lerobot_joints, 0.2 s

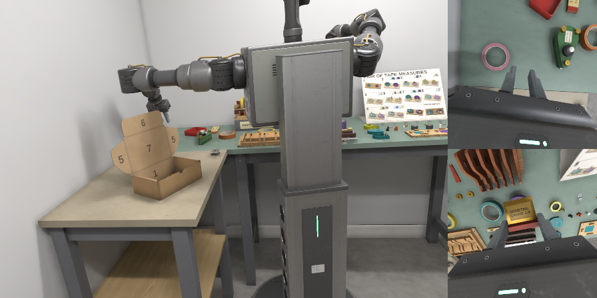R joints 116 33 -128 67 -77 29 -50, 617 -404 1104, 0 0 -100, -17 -99 0, 59. L joints 92 72 -91 83 -64 4 -97, 576 561 1039, 44 -15 -88, -32 -95 0, 26. Torso joints 795. Base. Camera -1106 318 1365, 95 -3 -30, -6 -99 -10
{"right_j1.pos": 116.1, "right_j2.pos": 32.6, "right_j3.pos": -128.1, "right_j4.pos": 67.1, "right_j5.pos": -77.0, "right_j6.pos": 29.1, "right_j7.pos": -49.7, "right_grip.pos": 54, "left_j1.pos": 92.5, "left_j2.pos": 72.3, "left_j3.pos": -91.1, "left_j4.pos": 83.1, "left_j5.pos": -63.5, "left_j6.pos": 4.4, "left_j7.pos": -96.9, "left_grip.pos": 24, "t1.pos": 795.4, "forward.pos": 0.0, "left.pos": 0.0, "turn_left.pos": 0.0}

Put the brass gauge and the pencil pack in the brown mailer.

{"right_j1.pos": 116.3, "right_j2.pos": 32.9, "right_j3.pos": -128.1, "right_j4.pos": 67.4, "right_j5.pos": -77.1, "right_j6.pos": 29.0, "right_j7.pos": -49.7, "right_grip.pos": 49, "left_j1.pos": 92.6, "left_j2.pos": 72.3, "left_j3.pos": -91.0, "left_j4.pos": 83.5, "left_j5.pos": -63.6, "left_j6.pos": 4.2, "left_j7.pos": -96.6, "left_grip.pos": 24, "t1.pos": 795.4, "forward.pos": 27.4, "left.pos": -1.5, "turn_left.pos": -6.7}
